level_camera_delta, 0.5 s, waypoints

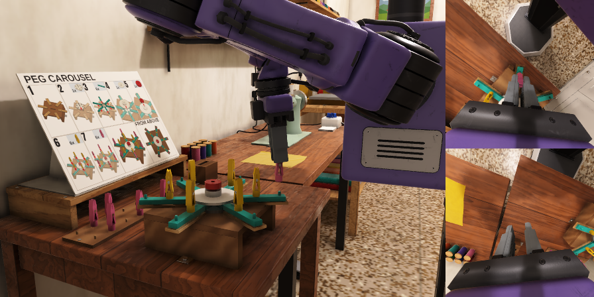R 126 130 1092, 0 100 0, 7 0 -100, 24. L 113 174 754, 12 99 1, 9 0 -100, 11. Base. Camera 346, 0 21 98, 100 1 0

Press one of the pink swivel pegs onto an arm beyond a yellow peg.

R500500500499500501500 L502516499500501500489 B500500501
